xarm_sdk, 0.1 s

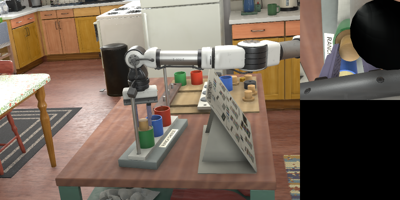R 867 290 984, 0 0 -100, 98 19 0, 31. Base. Camera 530 1575 1501, 22 -92 -31, -98 -20 -10
arm.set_servo_cartesian([867.0, 289.6, 984.0, -180.0, 0.0, 101.0])
arm.set_gripper_position(243)
base.move(0.0, 0.0, 0.0)

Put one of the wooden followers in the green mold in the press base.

arm.set_servo_cartesian([867.0, 289.6, 978.0, -180.0, 0.0, 101.0])
arm.set_gripper_position(227)
